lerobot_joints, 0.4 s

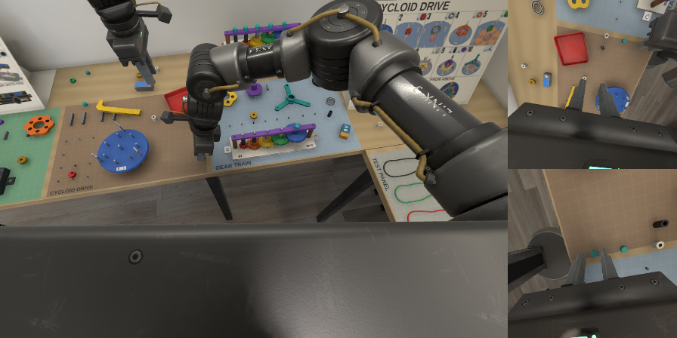R joints 83 -14 -109 76 -57 0 82, 441 153 41, -4 25 -97, 99 16 0, 27. L joints 110 27 -120 88 -70 18 66, 581 260 200, 0 -1 -100, -99 -10 0, 25. Torso joints 777. Base. Camera 111 -1 631, 42 0 -91, -1 -100 0
{"right_j1.pos": 83.5, "right_j2.pos": -14.0, "right_j3.pos": -109.0, "right_j4.pos": 76.0, "right_j5.pos": -56.9, "right_j6.pos": 0.1, "right_j7.pos": 81.5, "right_grip.pos": 24, "left_j1.pos": 109.9, "left_j2.pos": 27.5, "left_j3.pos": -119.5, "left_j4.pos": 88.4, "left_j5.pos": -70.2, "left_j6.pos": 18.4, "left_j7.pos": 65.6, "left_grip.pos": 23, "t1.pos": 777.3, "forward.pos": 0.0, "left.pos": 0.0, "turn_left.pos": 0.0}

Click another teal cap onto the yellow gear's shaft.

{"right_j1.pos": 81.9, "right_j2.pos": -14.4, "right_j3.pos": -110.0, "right_j4.pos": 74.3, "right_j5.pos": -56.0, "right_j6.pos": -0.5, "right_j7.pos": 80.2, "right_grip.pos": 24, "left_j1.pos": 109.8, "left_j2.pos": 27.4, "left_j3.pos": -119.5, "left_j4.pos": 88.3, "left_j5.pos": -70.2, "left_j6.pos": 18.4, "left_j7.pos": 65.6, "left_grip.pos": 23, "t1.pos": 777.3, "forward.pos": 0.1, "left.pos": 0.0, "turn_left.pos": 0.0}
